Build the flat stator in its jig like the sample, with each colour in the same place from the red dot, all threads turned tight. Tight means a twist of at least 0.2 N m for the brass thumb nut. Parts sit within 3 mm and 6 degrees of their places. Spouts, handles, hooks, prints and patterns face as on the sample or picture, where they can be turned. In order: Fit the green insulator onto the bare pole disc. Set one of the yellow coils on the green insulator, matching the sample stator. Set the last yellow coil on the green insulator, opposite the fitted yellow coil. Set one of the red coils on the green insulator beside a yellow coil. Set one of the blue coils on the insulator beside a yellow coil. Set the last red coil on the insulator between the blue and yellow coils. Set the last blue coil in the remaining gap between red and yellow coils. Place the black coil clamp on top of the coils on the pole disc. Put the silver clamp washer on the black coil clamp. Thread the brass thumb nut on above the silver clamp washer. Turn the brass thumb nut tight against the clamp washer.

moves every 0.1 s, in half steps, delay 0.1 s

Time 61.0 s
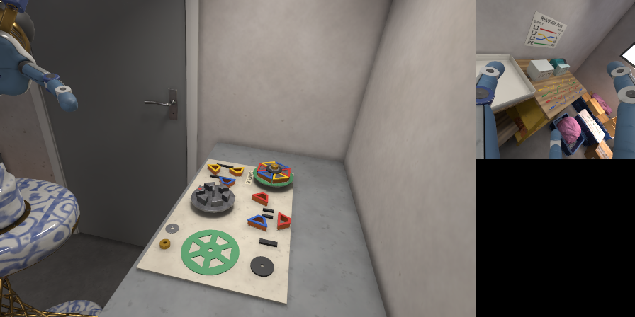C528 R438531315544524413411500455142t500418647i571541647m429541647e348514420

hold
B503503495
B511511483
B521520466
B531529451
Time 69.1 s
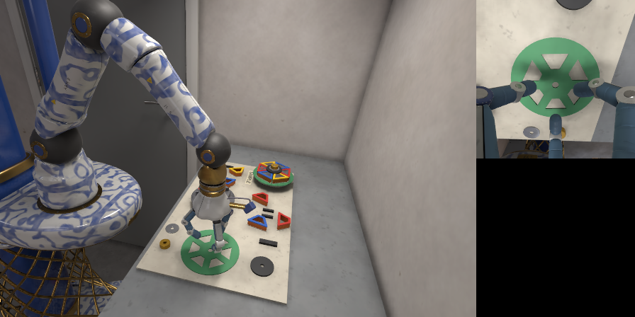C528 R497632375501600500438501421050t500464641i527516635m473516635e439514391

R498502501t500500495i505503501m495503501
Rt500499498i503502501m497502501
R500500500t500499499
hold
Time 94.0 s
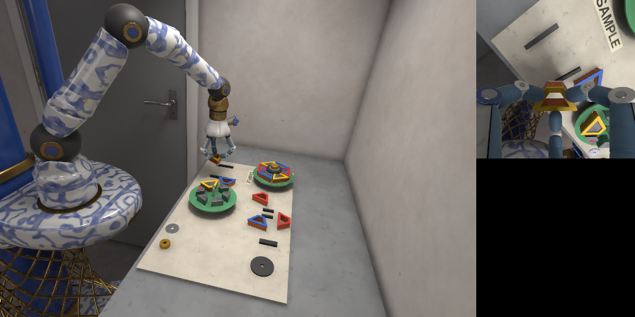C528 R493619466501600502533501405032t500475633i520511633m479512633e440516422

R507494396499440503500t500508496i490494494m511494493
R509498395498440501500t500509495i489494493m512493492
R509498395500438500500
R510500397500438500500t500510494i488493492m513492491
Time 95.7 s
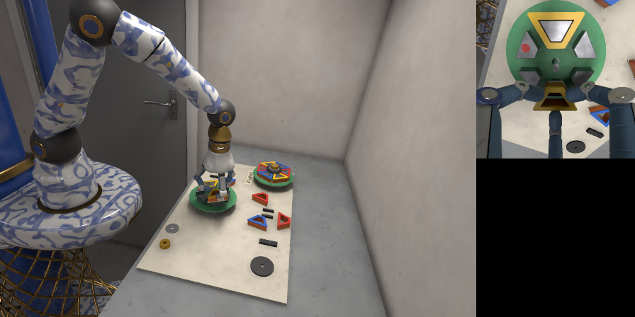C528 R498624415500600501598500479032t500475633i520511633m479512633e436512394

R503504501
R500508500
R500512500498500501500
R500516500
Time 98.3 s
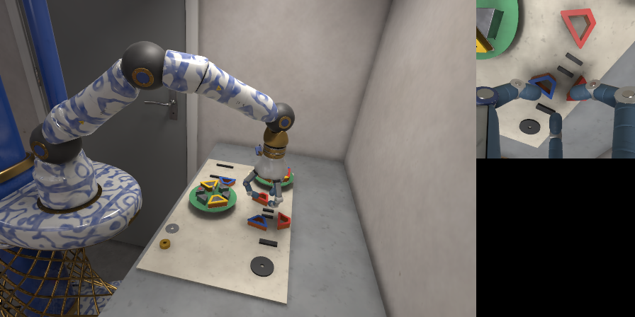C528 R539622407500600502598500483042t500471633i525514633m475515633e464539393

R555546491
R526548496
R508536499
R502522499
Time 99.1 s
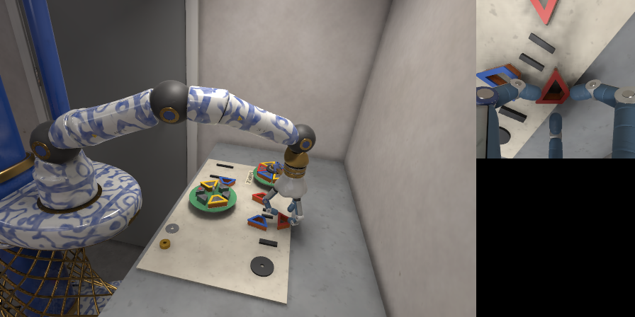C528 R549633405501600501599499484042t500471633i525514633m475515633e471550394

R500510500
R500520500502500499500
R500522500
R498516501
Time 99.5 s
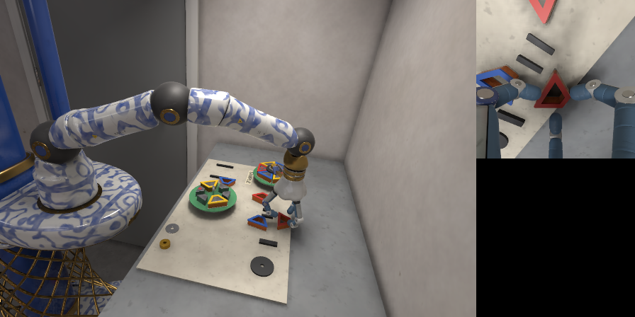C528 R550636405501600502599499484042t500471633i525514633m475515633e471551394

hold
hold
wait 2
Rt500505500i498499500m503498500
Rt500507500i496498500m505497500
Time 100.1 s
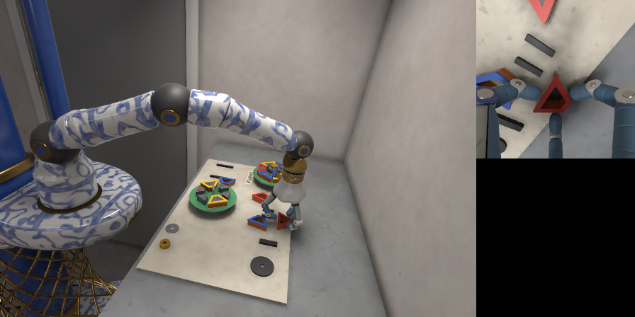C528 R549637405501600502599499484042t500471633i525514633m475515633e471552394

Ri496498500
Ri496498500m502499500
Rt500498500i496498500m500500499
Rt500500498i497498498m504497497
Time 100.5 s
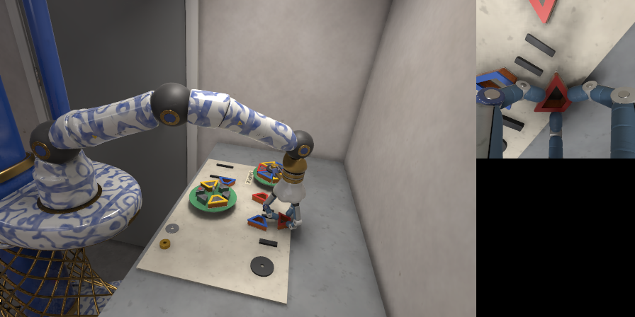C528 R549637405501600502599499484033t500477633i521512633m478513633e471552394

R500500500t500502498i496497497m506496496
R499486498i496498497m506496497
R497468499e495488493
R491444504500502500500t500504498i495498497m506496497
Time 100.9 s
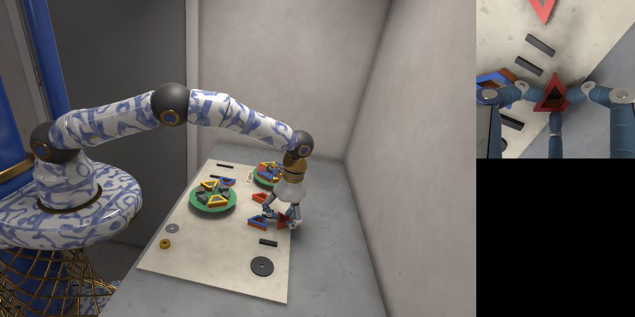C528 R549635405501600502599499484032t500475632i520511632m479512632e471550393

R477428507t500505498i494497497m507496497
R454428514m508495496
R431442522t500506497i493497496
R416464528501502502500i492496496m509494495
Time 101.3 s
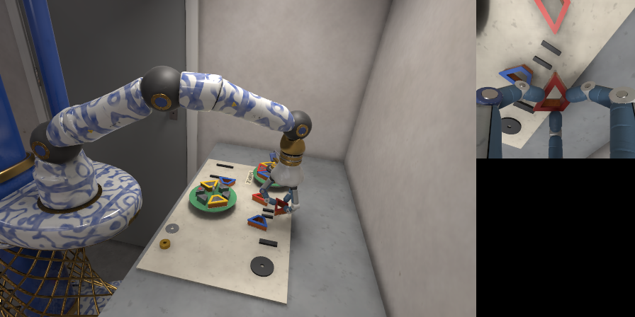C528 R544623407501600502599499483032t500476632i520511632m479512633e466541393

R407482531t500507496i491496495m510494494
R404494530501502502500i491495495m511494494
R403498531501502502500t500508495i490495494m512493493
R403498533
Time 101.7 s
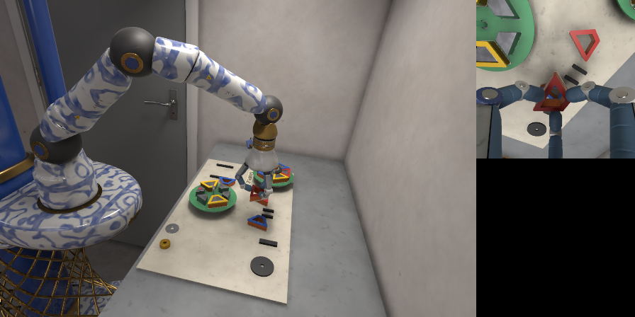C528 R525618413502600502598499482032t500476632i520511632m479512633e452524393

R403498533501502502500t500509495i488494493m513492492e441454509
R403500533
R403500533499502503500t500510495i487493493m514491491
R405498532t500511494i487493492m515491490
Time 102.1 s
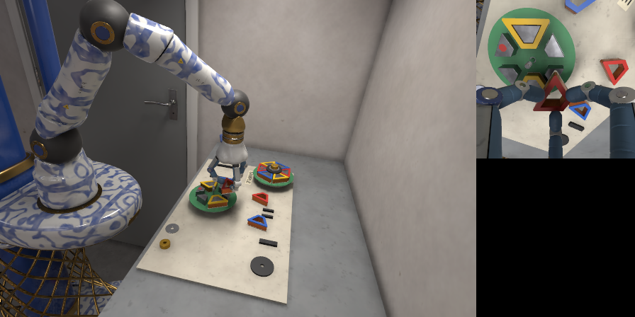C528 R502618421502600501598499481032t500476632i520511632m479512633e435511397

R413502529501502502500i486492491
R436514522t500512493i485492491m517490489
R460528514
R483526507t500513492i484491489m518489488
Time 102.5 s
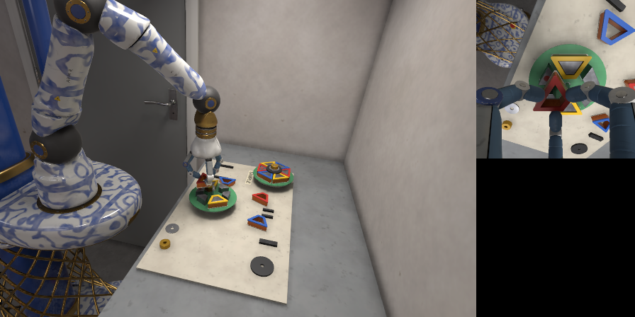C528 R486619426501600501598499480032t500476633i520511632m479512633e427507400

R496518502
Rt500514491i483491488m519489486
R500502500i482490487
Rt500515491m520488485
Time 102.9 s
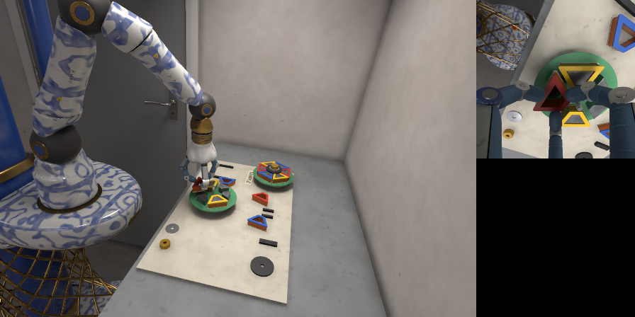C528 R484624427501600501598500480032t500476633i520511632m479512633e428508400

Rt500515490i481489486m521488484
hold
R500502500498502501500
R500504500
R501506502
R500508500
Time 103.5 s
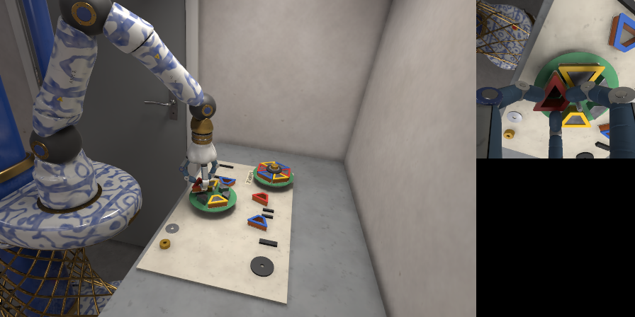C528 R484624427500600500598500479032t500476633i520511632m479512633e429508401

R500514500
R500518500
R500516500
R500510500499500498500
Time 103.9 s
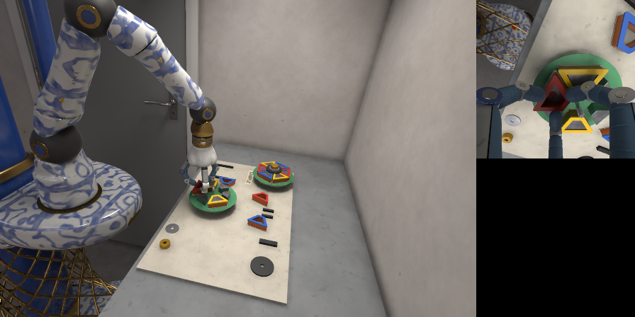C528 R484628427500600500598500479032t500476633i520511632m479512633e432509400

R500504500
hold
R499500498
hold
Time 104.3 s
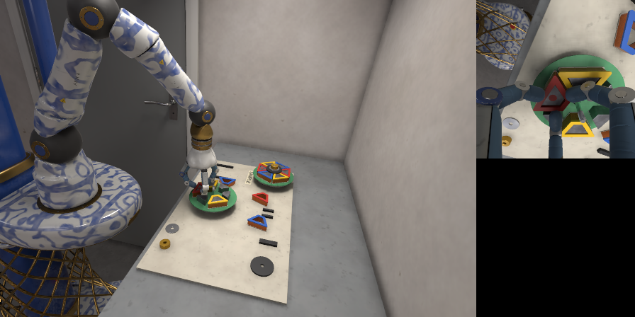C528 R484629427501600500598499479032t500476633i520511632m479512633e432509401

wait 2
R500500500t500508495i489494494m512493493
Rt500499500i499500500m501500500
R500500500i501500500m499500500
R500498500t500498500i502501500m498501500
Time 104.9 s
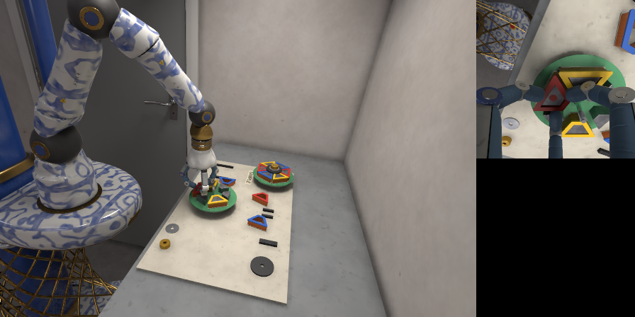C528 R484629427501600500598499479032t500476633i520511632m479512633e432509401

R501484502t500497500i503502500m497502500
R505468507500496500500t500496500i504503500m496503500
R522462528500482500500m497502500
R541466552501466502500
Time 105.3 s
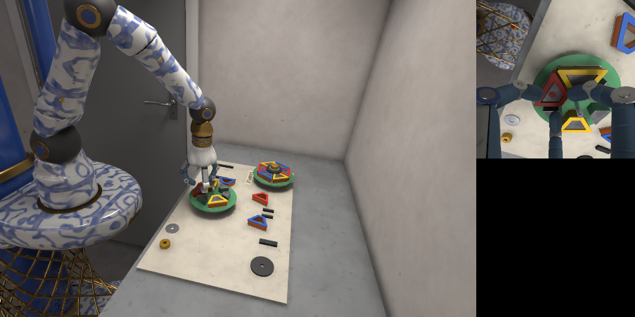C528 R485626428501600500598499480038t500472633i523513632m477514633e430508401

R555482572501454502500
R561498581501450502500
R561514581500450500500e577550514
R555530572502454499500
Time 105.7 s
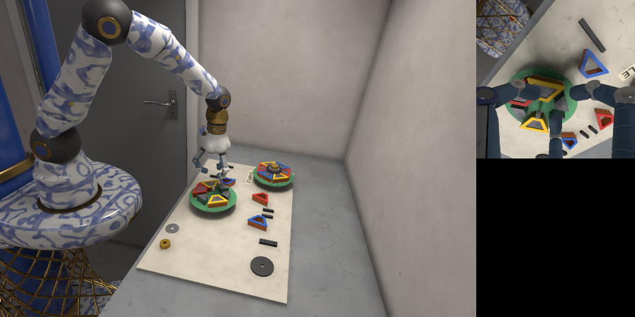C528 R495621442500600500599500511042t500471633i525514632m475515633e440514403

R537544550502468499500
R517550526502484499500
R506540509
R502524499
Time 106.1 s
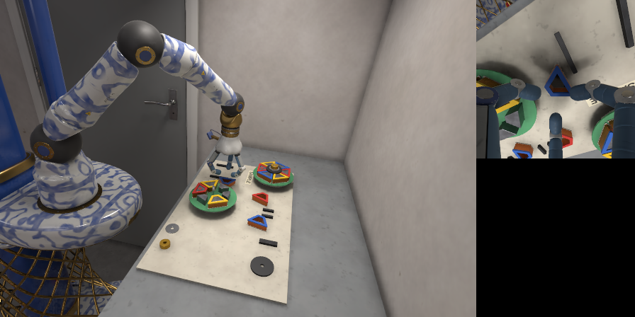C528 R504630453499600501594501535042t500471633i525514632m475515633e453524407

R499510498
hold
hold
R500512500499500498500
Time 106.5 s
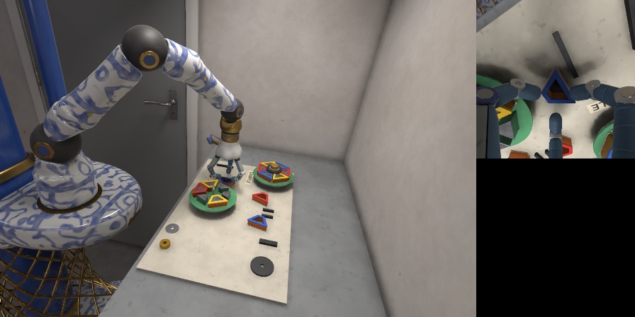C528 R504633453500600501594500535042t500471633i525514632m475515633e454525407

R498522501
R498522501
R500516500
hold
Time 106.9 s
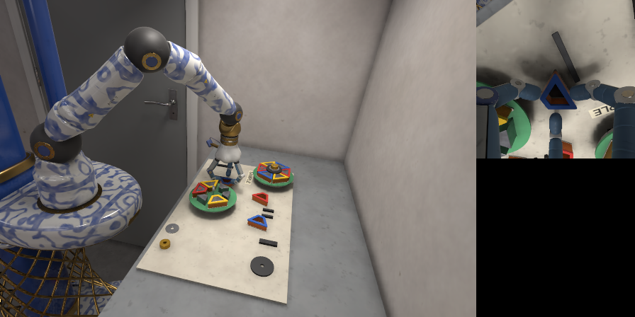C528 R504636453500600501594499535042t500471633i525514632m475515633e455526408

R500502500
hold
hold
Rt500506500i496498500m505497499
hold
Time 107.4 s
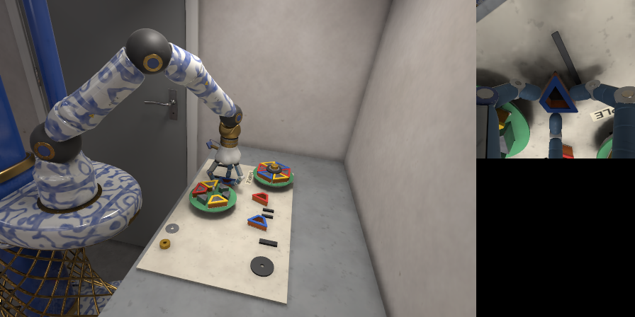C528 R504637453500600501594499535042t500471633i525514632m475515633e456527408

Rt500505500i496498500
Rt500499500i496498500m500499500
Rt500501499i496498498m504498498
Rt500502498i496497497m505497497
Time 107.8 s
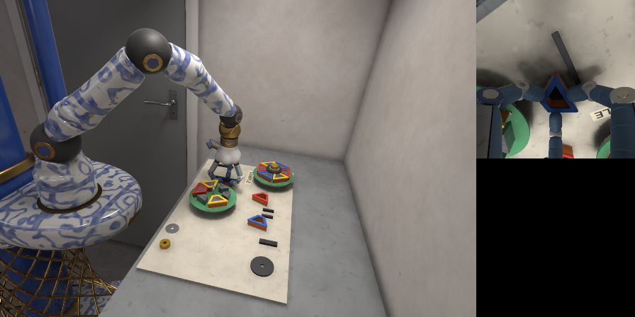C528 R504637453500600501594499535034t500475633i521512633m478512633e456527408

R499494498t500503498i496498497m506497497
R499480498i497498499
R500460496502502499500t500503498i496498498m505497498
R498438490502506499500t500504499i495497498m506497498
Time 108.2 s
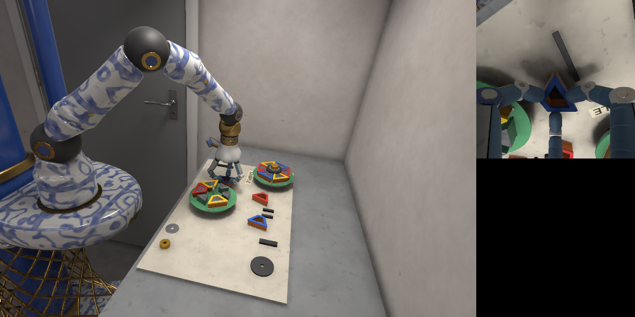C528 R504634453500600501594499534032t500475632i520511632m479512632e455526408

R496428476500520500500t500505498i494497497m506496497
R493432451498540501500i493496496m507496496
R489450431501554502500t500506497m508495496
R487472421501562502500i492495495m508495495
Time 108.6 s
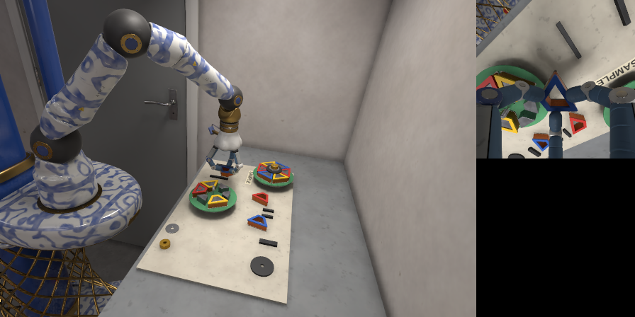C528 R503621445501600501599499514032t500476632i520511632m479512632e446518405

R491496430501554502500t500507497i491495495m509494495
R495518457498536501500t500507496i490494494m510494494
R497528477498518501500t500508496m511493494
R499522492i489493493m511493493
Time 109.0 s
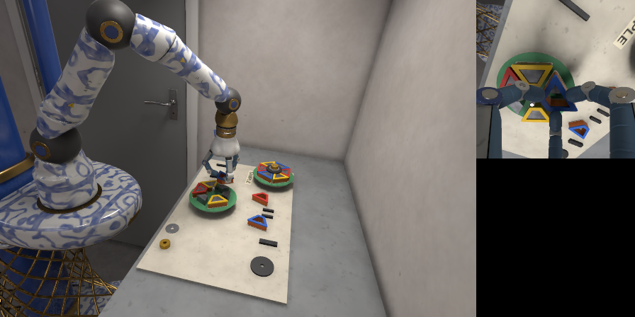C528 R501622433500600501598500479032t500476632i520511632m479512632e441514401

R499512498t500509495m512492492
Ri488493492
Rt500510494i487492491m513491491
hold
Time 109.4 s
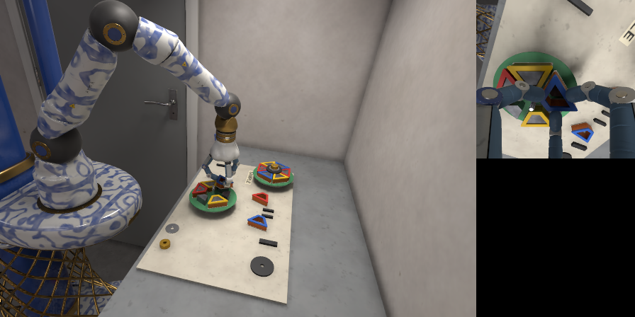C528 R501624432500600501598500479032t500476633i520511632m479512633e442515401

Rt500511494i486491491m515491490
R500500500t500512493i485491490m515490489
R501504502
R501506502498500501500t500513492i484490488m516489488
R500508500
R499510498t500514492i483489487m518489487
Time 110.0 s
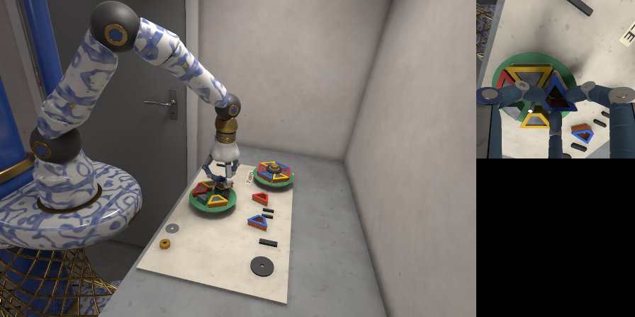C528 R501625433500600501598500479032t500476633i520511632m479512633e442515401

R499514498
R500516500t500515491i481489486m519488486
R500514500
R500508500t500516490i480488485m520487484
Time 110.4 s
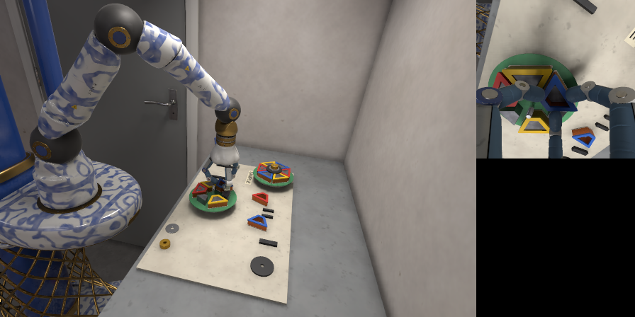C528 R501628433500600500598500479032t500476633i520511632m479512633e444517402

hold
hold
hold
R500500500t500508495i489493493m511493493
R500502500t500501500i499500500m501500500
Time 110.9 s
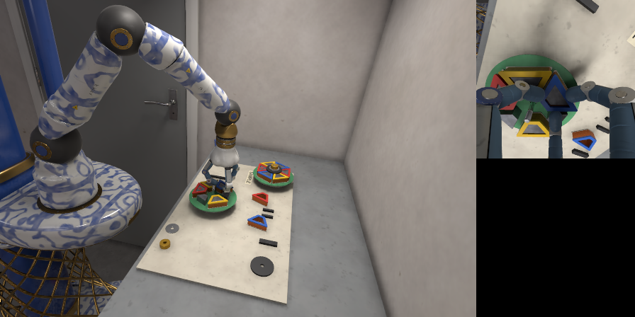C528 R501629433500600500598500479032t500476633i520511632m479512633e444517402

Rt500499500i501500500m499500500
R500498500t500498500i502501500m498501500
R502482499500502500500t500497500i503501500m497501500
R508466499500508500500t500496500i504503500m496502500
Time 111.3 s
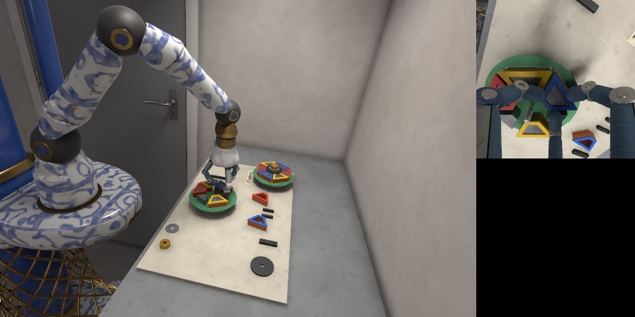C528 R501628433500600500598500479035t500474633i522512633m478512633e444516402

R537462500500532500500m497502500e506506498
R569470500500560500500e530522505
R593484501500578500500
R600498502502584499500
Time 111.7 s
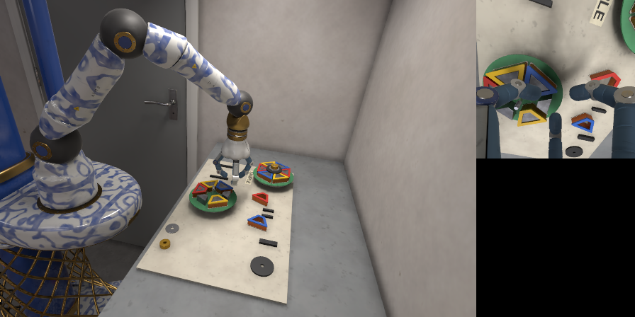C528 R512621433499600501587501450041t500471633i525514633m475514633e446518402

R600514502501584497500
R593528501499578498500
R565542501499554498500
R534552499498528496500
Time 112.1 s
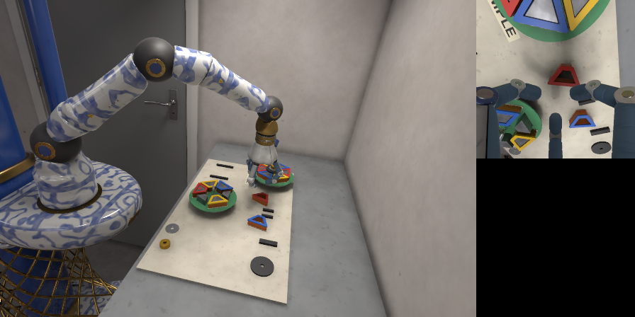C528 R532625433499600502544502410042t500471633i525514633m475514633e459531408

R513542499498512496500
R502526499
R500512500
hold
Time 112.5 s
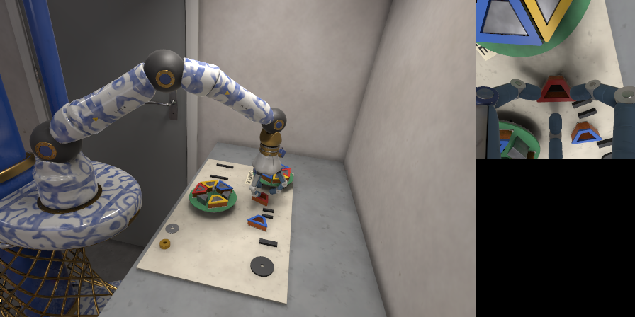C528 R535633433500600501536501407042t500471633i525514633m475514633e464537410

R500500500
hold
R499500498
R500510500502496499500
R503520501502494499500
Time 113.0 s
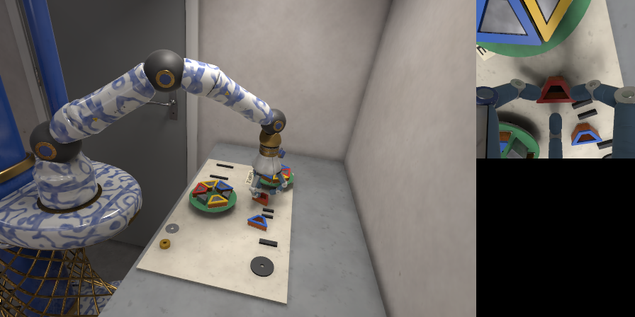C528 R535633433501600501537501407042t500471633i525514633m475514633e464537410

R503520501
R502516499
hold
hold
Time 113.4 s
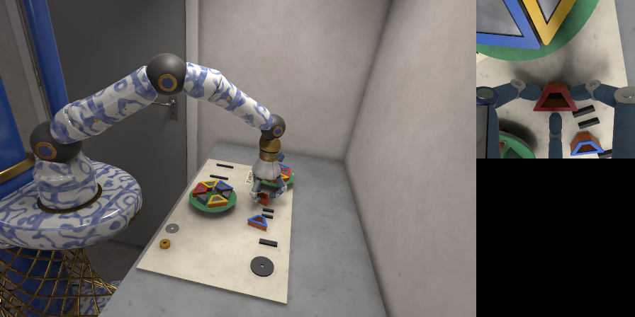C528 R535637433501600502539502408042t500471633i525514633m475514633e465539410

R500500500
hold
Rt500505500i498499500m503499500
Rt500507500i496497500m505498500
Rm505497500
Rt500499500i496498500m504497500
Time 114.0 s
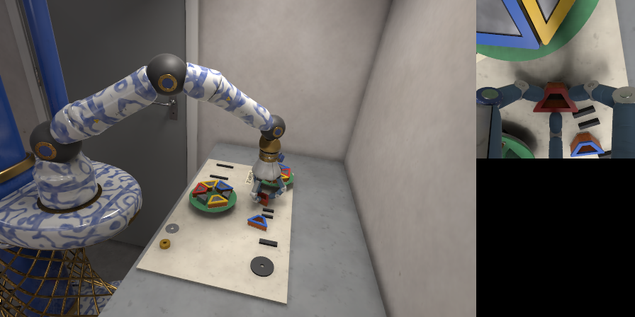C528 R535637433501600502539502408035t500476633i523513633m478513633e465539410

Ri499500499m501499499
Rt500502498i495497497m505497497
R498498501
R498484501500498500500
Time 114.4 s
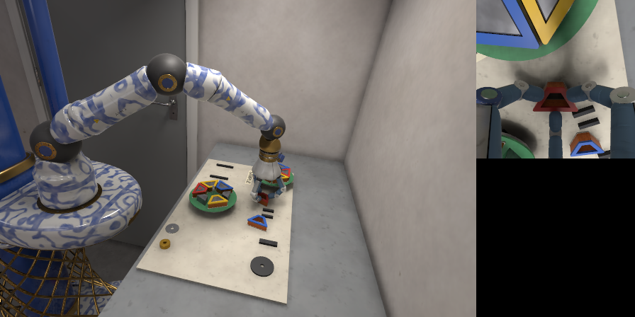C528 R535637433501600502539502408032t500475632i521512632m480512632e465539410

R497464499500494500500t500503499i495498498m505497498
R490440496500478500500t500504498m505497497
R477426492500460500500t500505498i494497497m506497497
R465434488500438500500i493496496m507496496
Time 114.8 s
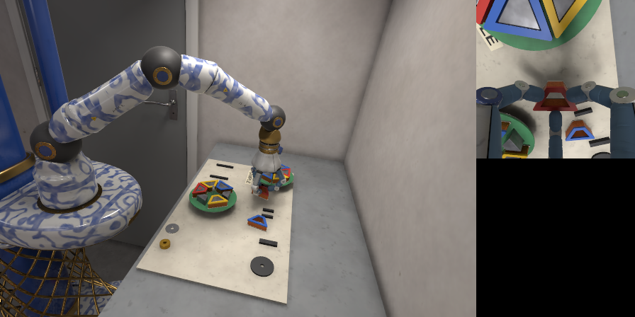C528 R533626432501600502553501415032t500475632i521512632m480512632e461532408

R458452487501422502500t500506497i492496496
R455470486499416503500m508495495e470468463
R455482484498414501500t500507497i491495495m509495495
R455490484500414500500t500507496i490494494m510494494
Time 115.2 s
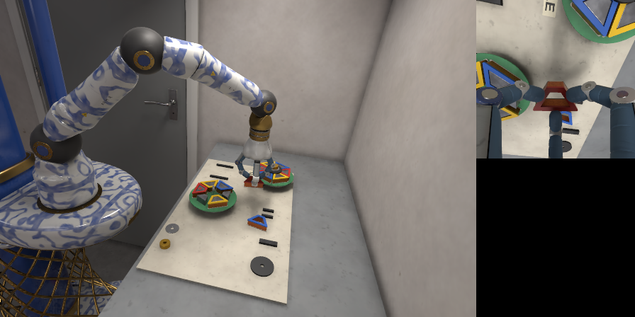C528 R524619430501600502589500454032t500476633i521512632m480512632e455526403

R455494484501414502500t500508496i489494494
R455496484499416503500t500508495i489494493m511493493
R455498484498416501500t500509495i488493493m512493493
R453500487500414500500
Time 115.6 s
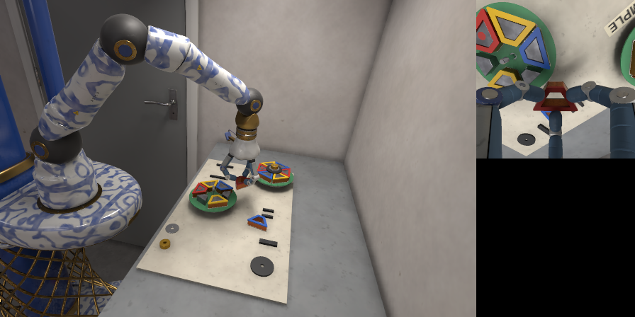C528 R515618426501600501599499516032t500476633i521512632m480512632e448520396

R455502486501416502500t500510494i487492491m513492491
R462514487501428502500e485496469
R469526489501442502500t500511493i485492490m515491490
R483526494501468502500
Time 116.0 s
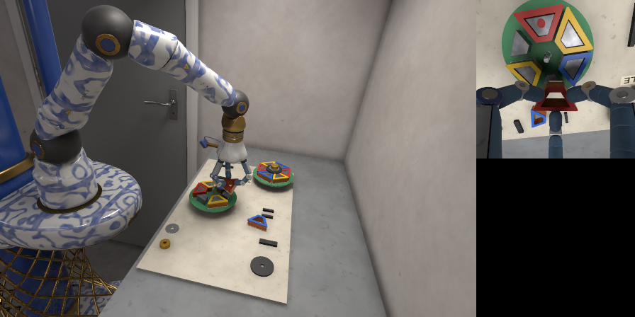C528 R506620423501600502574498567032t500476633i521512632m480512632e443517390

R493518499498490501500t500512493i484491489m516491489
R498510501
R500504500500500500500t500513492i483490488m517490488
hold
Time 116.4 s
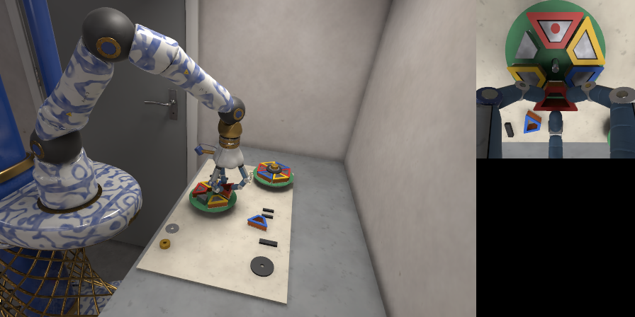C528 R504624423501600501567499574032t500476633i521512632m480512632e444518389

R500498500t500514492i481489487m518489487
Rt500515491i481489486m519489486
hold
R500502500t500516490i480488485m520488485
R500504500497500499500
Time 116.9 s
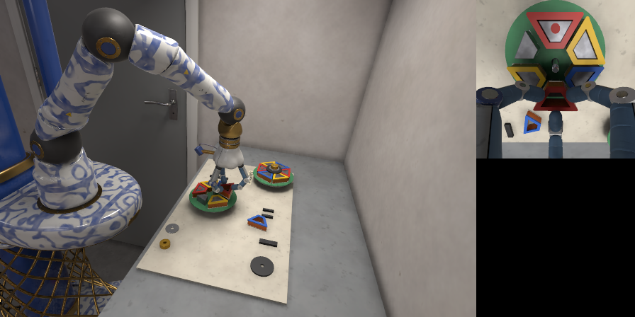C528 R504624423501600501567499574032t500476633i521512632m480512632e444518388

R500510500
R500514500
R500518500
R500516500
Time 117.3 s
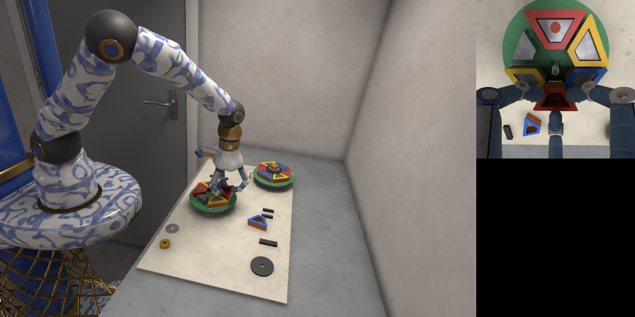C528 R504626423501600500567499574032t500476633i521512632m480512632e445519389

R500512500
hold
hold
hold
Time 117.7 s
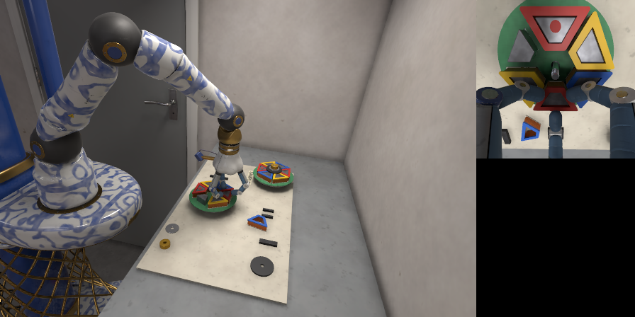C528 R504629423501600500567499574032t500476633i521512632m480512632e446520389

R500500500t500508495i489494493m511493493
Rt500501500i499500500m501500500
R500500500t500499500i501500500m499500500
R500498500t500498500i502501500m498501500
R502482499t500497500i503501500
R507466495500498500500t500496500i504502500m496503500
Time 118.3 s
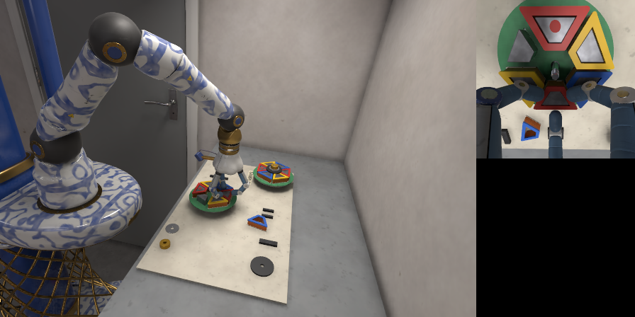C528 R504628423501600500567499574034t500474633i522512632m479512633e446520389

R528464478500490500500i503502500
R552470459500482500500
R572484445503476501500
R581496439503474501500
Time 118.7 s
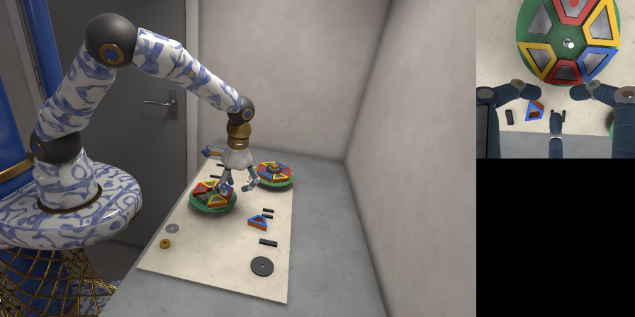C528 R515621415501600501558499582042t500471633i525514632m475515633e448522385

R581514439500474500500
R573530446499476498500
R548546463499482498500
R523552482e526538485
